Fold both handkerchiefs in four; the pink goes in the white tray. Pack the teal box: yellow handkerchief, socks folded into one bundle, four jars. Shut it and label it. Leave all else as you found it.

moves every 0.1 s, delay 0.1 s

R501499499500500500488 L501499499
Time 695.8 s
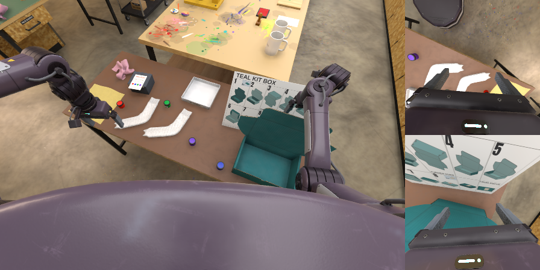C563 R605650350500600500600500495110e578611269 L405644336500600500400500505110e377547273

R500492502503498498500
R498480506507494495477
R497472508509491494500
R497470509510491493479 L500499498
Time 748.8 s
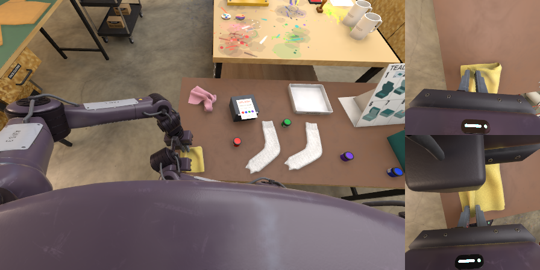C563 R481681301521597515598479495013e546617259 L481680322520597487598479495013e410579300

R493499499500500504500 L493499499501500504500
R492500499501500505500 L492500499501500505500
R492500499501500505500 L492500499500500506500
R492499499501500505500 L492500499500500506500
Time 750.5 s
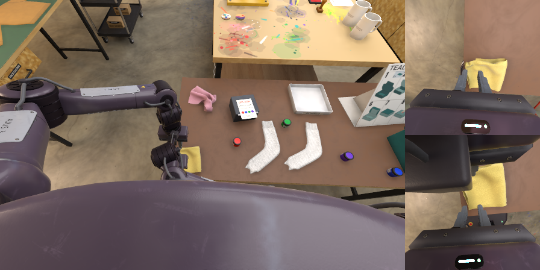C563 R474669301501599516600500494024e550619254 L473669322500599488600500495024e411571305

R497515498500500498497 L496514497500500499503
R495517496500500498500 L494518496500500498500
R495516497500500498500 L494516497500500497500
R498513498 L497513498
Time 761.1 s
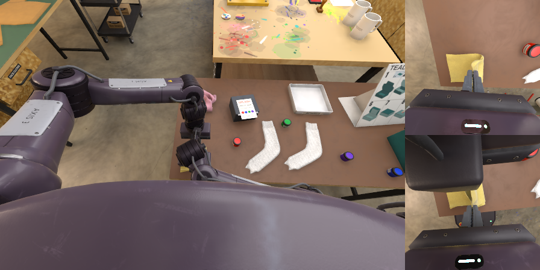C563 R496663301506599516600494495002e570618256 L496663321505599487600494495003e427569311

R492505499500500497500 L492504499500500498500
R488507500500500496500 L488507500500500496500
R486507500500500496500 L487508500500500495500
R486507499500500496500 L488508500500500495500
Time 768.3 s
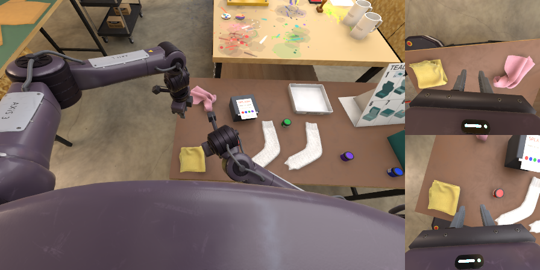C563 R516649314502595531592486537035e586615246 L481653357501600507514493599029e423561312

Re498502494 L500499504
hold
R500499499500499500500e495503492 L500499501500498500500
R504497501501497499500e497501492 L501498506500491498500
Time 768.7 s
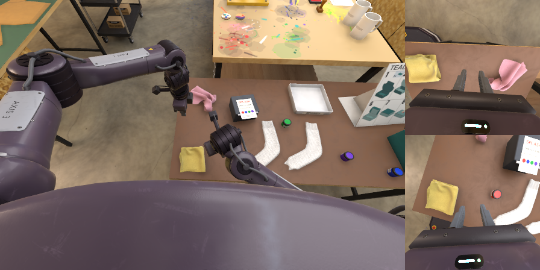C563 R517649314502595532591485538035e586616244 L481653359501600508508492599029e423561312

R507496501501496498500e500500494 L502498511501485497500
R508495502501496498500 L502498514502483497500
R508495502501496498500 L502498514502482497500
R508495502502496498500 L501498514501482497500
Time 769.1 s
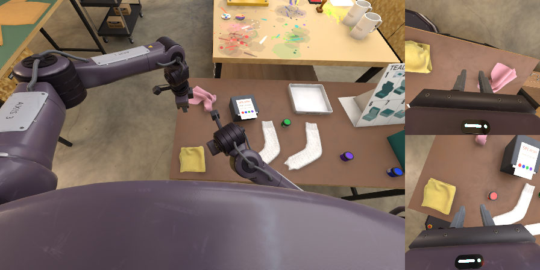C563 R520647316502594533588482544035e586616242 L482653365504599510482490598029e425563313

R508495502502495498500 L502498514501482497500
R508496503501495498500 L502498514502482498500
R507496502501496498503 L501498514502483498500
R507495502502496498500 L501498513501483497500
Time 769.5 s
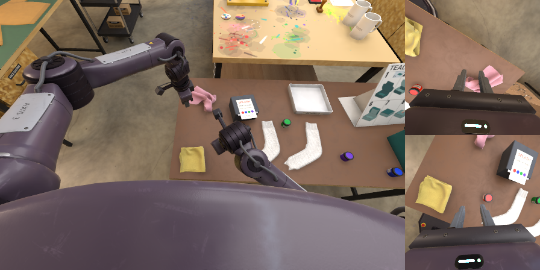C563 R524645317503593536584479549035e588615240 L482652372504599513456490589029e428564313

R508495502502496498500 L502498513501482497500
R508495502501496499500 L502498514502482497500
R507495503501496499500 L502498514502482497500
R507495502501496498500 L501498514502482497500
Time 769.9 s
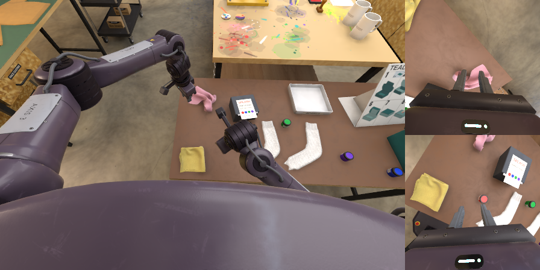C563 R527643319502593538581476554038e588615237 L483652378505599516433491574029e432566314

R507495503502495498500 L501498514502483497500
R508495503502495498500 L501498514502483497500
R508495502501496498500 L502498513501482497500
R507495502501496498500 L502498513501482497500
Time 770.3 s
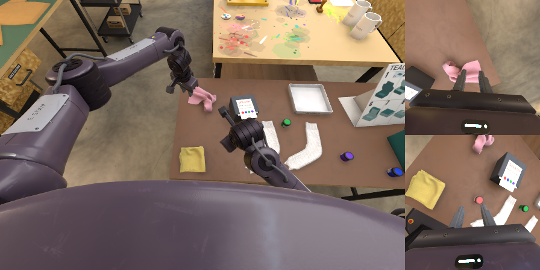C563 R531641320502592540576472559038e588615234 L484652385504598519415493553029e437566314

R507496502501496498500 L502498513502483498500
R507496502501496498500 L501498513502483498500
R508495502502496498500 L501497514502482497500
R508495502502495498500 L501497514502482497500
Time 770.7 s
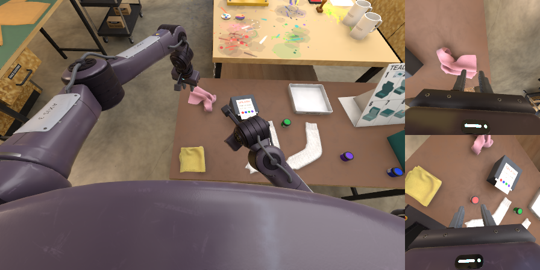C563 R534640321502591541571469563038e587615232 L485651392503597522404496528029e445566314

R507496502501496498500 L501498511501485497500
L500498505501492499500
L499498500501497500500
hold
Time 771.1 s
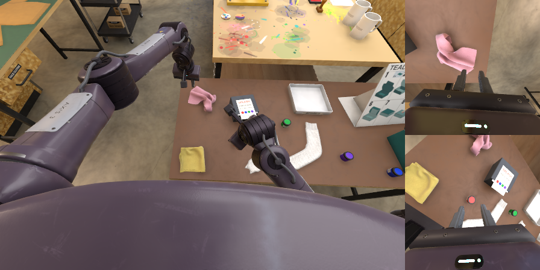C563 R536639322502591542568468566038e586615230 L485651395501597524401498514029e451565314

hold
hold
hold
R499499499 L498499497
R498499499 L497498496
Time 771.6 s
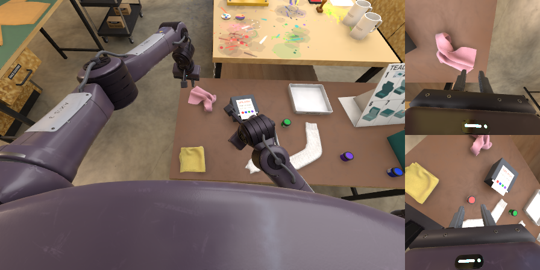C563 R536639322502591542568468566038e587615230 L485651395501597524401498514029e451566314

hold
hold
hold
hold
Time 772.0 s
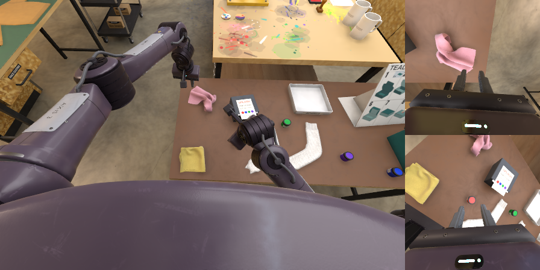C563 R535639322502591542568468566038e587615231 L485650395501597524401498514029e449566314

R499501499 L499500498
R499506499e497508501 L499506498e505505500
R499514499e497517501 L499514497e505513500
R500521499e497522500 L499520498e506519500
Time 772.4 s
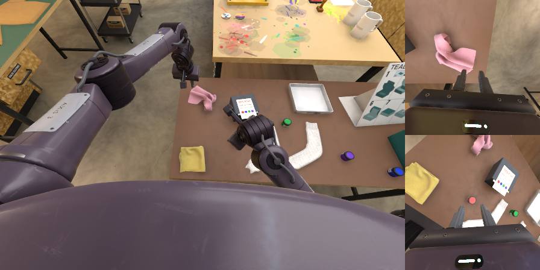C563 R535639322502591542568468566038e587615231 L485651395501597524401498514029e450565315

R500525499e498522498 L500524498e508522499
R500523499e498521499 L499523498e507522499
R499520499e497521500 L499519497e505520499
R499517499e497521501 L499516497e503518500
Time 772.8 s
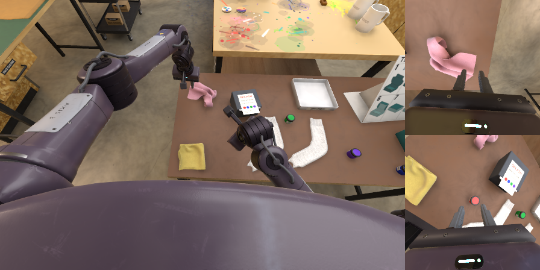C563 R535640322502591542568468566038e587615230 L484652395501597524401498514029e451566314

R499517498e497521501 L499517498e504519500
R499514499e497521502 L499514498e503518500
R500508499e497517503 L500508497e501513501
Re497508502
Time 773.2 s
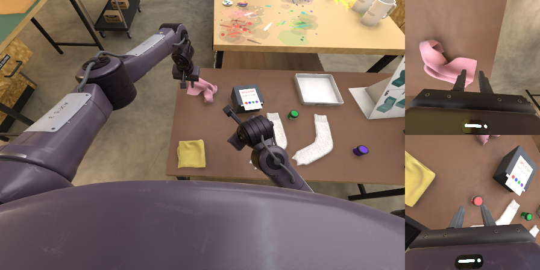C563 R535639322502591542568468566038e587615231 L485651395501597524401498514029e450565314

hold
hold
hold
L499504499499500500500
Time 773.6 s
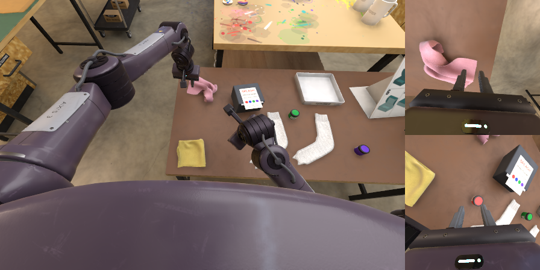C563 R535638322502591542568468566038e587615231 L485650395501597524401498514029e450565315

L499506501
L501503505501501499500e527501496
L499507501499501500500e524502495
L498514494497500501500e513507496
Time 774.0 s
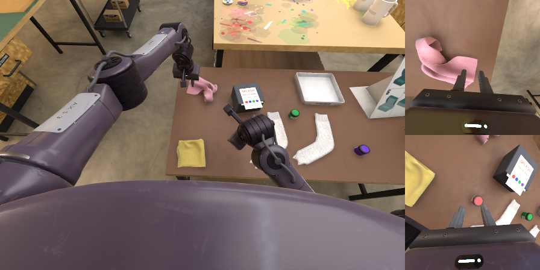C563 R535638322502591542568468566038e587615231 L485653398502597524401499514029e459565313

L496519490495500501500e501511497
L496515495496500500500e498509498
L497509497497500500500e499506498
L499507496e497508498
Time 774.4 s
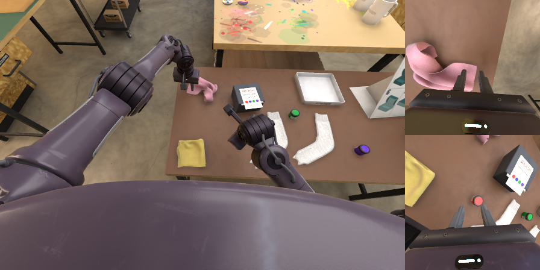C563 R535638322502591542568468566038e587615231 L484660396501599517401499515029e460568312

L499504498500500500500e497508498
L499503498e498507498
L499503498500500500500e499507498
L499503498e499507498
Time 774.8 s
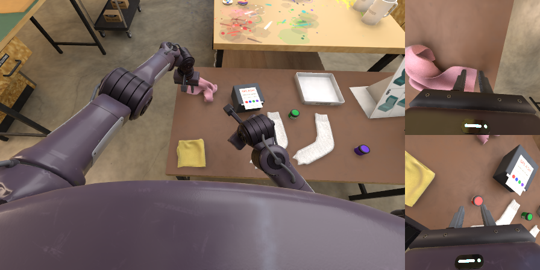C563 R535638322502591542568468566038e587615231 L484662396501599516401499515029e459571311

L499502497e500505498
Le500502499
hold
hold
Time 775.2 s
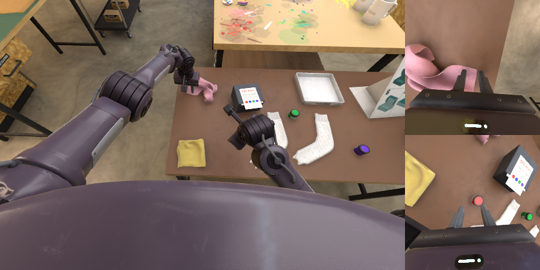C563 R535638323502591542568468566038e587615231 L484663397501599516401499515029e458572312

L499502496499500500497
hold
L499502497500500501492
Le498505498
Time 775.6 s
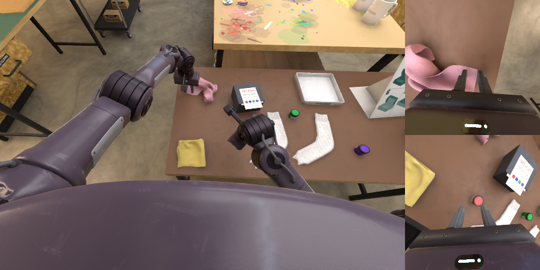C563 R535638323502591542568468566038e586615231 L484663397501599515401499515021e459572311

L498501496501500500494
Le494510497
L497502497500499500495
Le497508497
